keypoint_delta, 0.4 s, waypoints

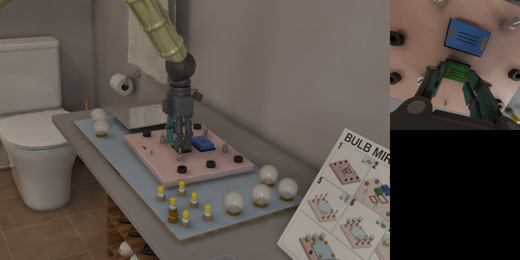R -26 585 1345, 0 100 0, 44 0 -90, 49. Camera 652, 1 38 93, 100 -4 0

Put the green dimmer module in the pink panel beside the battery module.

R501505500502499492495500507
